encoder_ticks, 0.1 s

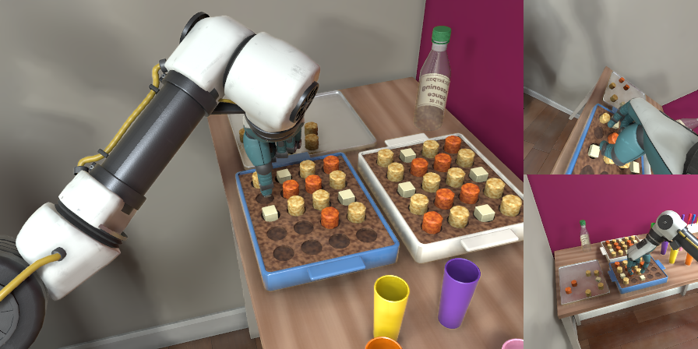R joints 32 33 94 61 -93 -42, 534 -333 76, 0 0 -100, 62 79 0, 15, tips 16 26 124, 16 69 125, 6 43 67, -10 42 59, -22 40 54. Torso joints 259. Base. Camera 201 -731 487, 50 61 -61, 73 -68 -8
2411,2423,3119,2743,995,1575,15,16,26,124,16,69,125,6,43,67,-10,42,59,-22,40,54,259,0,0,2048

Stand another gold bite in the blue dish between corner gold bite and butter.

2474,2312,3081,2637,951,1565,19,16,23,124,16,72,125,6,44,73,-10,39,63,-21,39,58,259,0,0,2048
